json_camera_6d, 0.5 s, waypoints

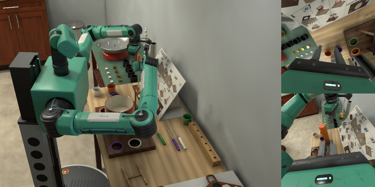R -9 -143 1815, -25 0 97, 96 -14 25, 13. L -39 -204 2098, -2 82 58, -29 55 -78, 44. Base. Camera 1309, 2 -81 -58
{"right": {"position": [-0.009, -0.143, 1.815], "rotation": [-0.137, -0.990, -0.035, 0.958, -0.142, 0.250], "gripper": 0.013}, "left": {"position": [-0.039, -0.204, 2.098], "rotation": [0.956, 0.186, -0.228, -0.294, 0.548, -0.784], "gripper": 0.044}, "base": [0.000, 0.000, 0.000]}

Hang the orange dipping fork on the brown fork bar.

{"right": {"position": [-0.009, -0.078, 1.862], "rotation": [-0.136, -0.990, -0.036, 0.958, -0.141, 0.250], "gripper": 0.000}, "left": {"position": [-0.039, -0.204, 2.098], "rotation": [0.956, 0.184, -0.227, -0.292, 0.548, -0.784], "gripper": 0.044}, "base": [0.000, 0.000, 0.000]}
